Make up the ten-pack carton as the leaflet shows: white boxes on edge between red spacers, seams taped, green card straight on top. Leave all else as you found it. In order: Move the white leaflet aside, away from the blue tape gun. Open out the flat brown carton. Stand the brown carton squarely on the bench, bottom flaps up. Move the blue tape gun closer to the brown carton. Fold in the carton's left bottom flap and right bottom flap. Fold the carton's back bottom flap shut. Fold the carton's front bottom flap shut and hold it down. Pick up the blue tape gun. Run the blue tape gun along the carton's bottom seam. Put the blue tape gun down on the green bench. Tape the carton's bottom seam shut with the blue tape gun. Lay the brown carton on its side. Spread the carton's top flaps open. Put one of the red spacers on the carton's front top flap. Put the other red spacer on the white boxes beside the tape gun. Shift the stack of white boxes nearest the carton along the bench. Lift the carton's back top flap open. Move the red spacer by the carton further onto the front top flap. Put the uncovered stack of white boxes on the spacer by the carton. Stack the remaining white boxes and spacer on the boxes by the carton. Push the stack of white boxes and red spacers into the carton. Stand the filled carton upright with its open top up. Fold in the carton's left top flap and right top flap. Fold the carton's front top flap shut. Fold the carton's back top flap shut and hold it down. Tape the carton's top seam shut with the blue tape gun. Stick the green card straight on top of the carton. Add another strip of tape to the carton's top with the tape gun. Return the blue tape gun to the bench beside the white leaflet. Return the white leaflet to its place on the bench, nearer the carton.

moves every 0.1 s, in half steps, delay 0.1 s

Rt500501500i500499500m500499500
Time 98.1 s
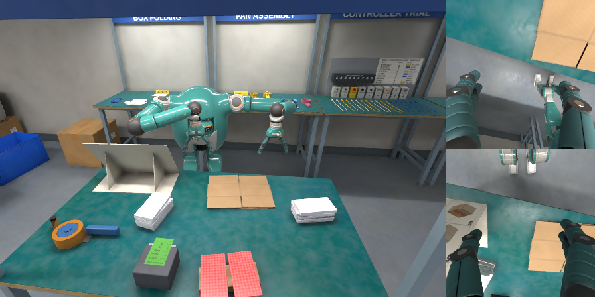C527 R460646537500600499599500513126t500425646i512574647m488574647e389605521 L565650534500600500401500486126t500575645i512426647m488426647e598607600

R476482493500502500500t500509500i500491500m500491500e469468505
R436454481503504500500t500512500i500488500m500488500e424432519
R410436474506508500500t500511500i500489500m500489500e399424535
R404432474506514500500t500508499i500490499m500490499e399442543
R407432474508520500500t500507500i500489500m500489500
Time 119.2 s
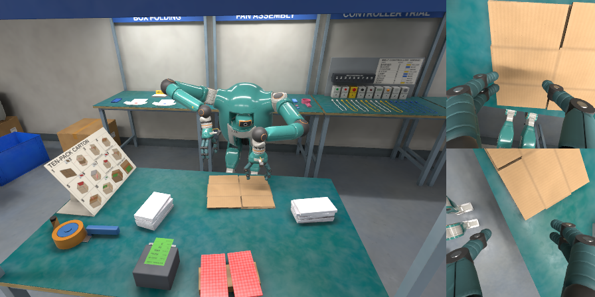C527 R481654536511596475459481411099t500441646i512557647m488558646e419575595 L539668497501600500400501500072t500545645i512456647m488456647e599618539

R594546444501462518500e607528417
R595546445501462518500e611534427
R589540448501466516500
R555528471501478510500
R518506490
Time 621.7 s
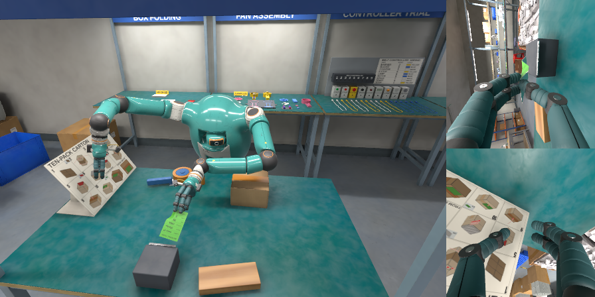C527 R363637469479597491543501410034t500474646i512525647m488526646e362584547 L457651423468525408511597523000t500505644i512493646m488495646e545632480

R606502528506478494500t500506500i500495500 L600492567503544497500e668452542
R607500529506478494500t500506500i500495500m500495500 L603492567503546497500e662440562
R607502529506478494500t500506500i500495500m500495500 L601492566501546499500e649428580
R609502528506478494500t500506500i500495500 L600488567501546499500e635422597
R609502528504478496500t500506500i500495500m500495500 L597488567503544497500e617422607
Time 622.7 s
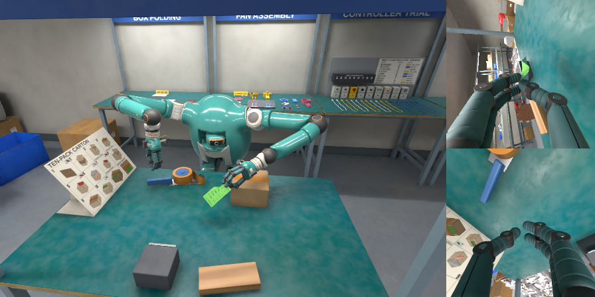C527 R417638483488599492573503432002t500492646i512511647m488512647e368580540 L501646455418530451527595512000t500505644i512493646m488495646e610604515

R578500519504484496500i500494500m500495500 L521498519500510500500
R578502519504486496500i500495500m500495500e534492469 L521496519500510500500
R579502520504486496500t500501500i500499500m500498500e538488471 L523496520500512500500e522528534
R580502522503484497500t500506497i500495498m500496498 L527496524500514500500
R585500523503482497500t500512494i500491496m500493496 L538494533500516500500e528540551
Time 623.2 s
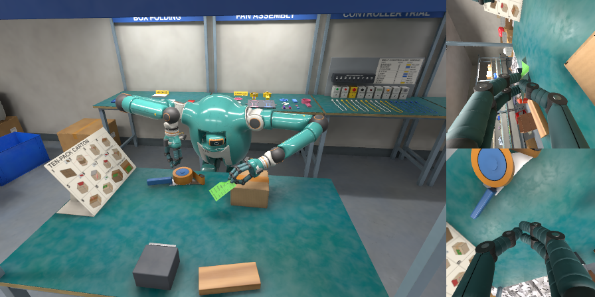C527 R441639490493600494583503445000t500495646i512506647m488506646e380578530 L508646461413531462530595509000t500505644i512493646m488495646e617609527

R589500522504482496500t500517490i500486493m500488494 L546490541500520500500e528546562
R596502523504482496500t500512493i500490495m500491496 L562490554501528499500t500487493i500514493
R604502526504480496500t500505498i500496498m500497499 L573486568501536499500t500485492i500516492m500515493
R609502528504478493500t500500501i500499500m500501501 L580484575501538499500t500482490i500518491m500516491
R607502529504478493500t500499500i500500499e578498468 L580484578501538499500t500481489i500519490m500518490
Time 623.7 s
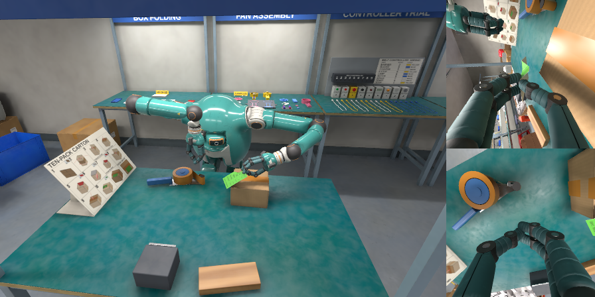C527 R465639496497600497592502460000t500498644i512504646m488505645e394577521 L524643476407533484532595503000t500505644i512493646m488495646e622619543

R607502529504478496500i500500499m500501500 L582484580501540499500
R609502528504478496500 L580486578501542499500m500517491
R607502526504478496500i500499500m500499500 L553490554501530501500
R606502528504480496500m500499500e592502488 L520494523
R575500519503486494500t500501500 L501496504500504500500t500482490i500518490
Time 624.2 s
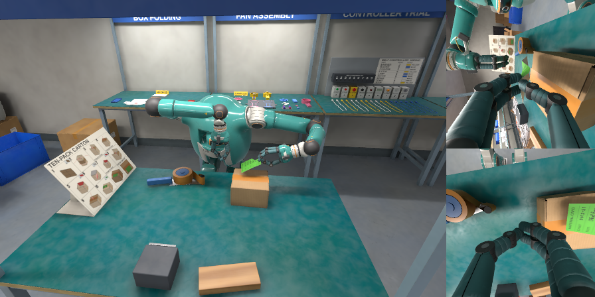C527 R496640504501600501598500480000t500496644i512505646m488506646e418578513 L542640495407534513533594495000t500505644i512494646m488496646e624625556

R530500507 Lt500488494i500514493m500512494
Ri500498499
R497500500500500500500t500502499
hold
R500500500
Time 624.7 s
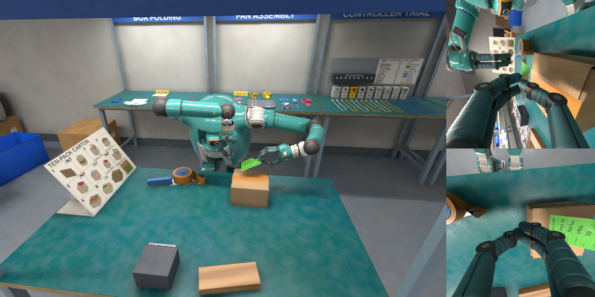C527 R502640506502600502599498484000t500496645i512505646m488506646e427578512 L542640495407534514533594495000t500505644i512494646m488496646e624625556

hold
R500502497 L497504500497502503500
R504508493497500500500 L494514503487506510500
R510512487 L490524504479508515500
R511514486497500500500 L489526506474508517500
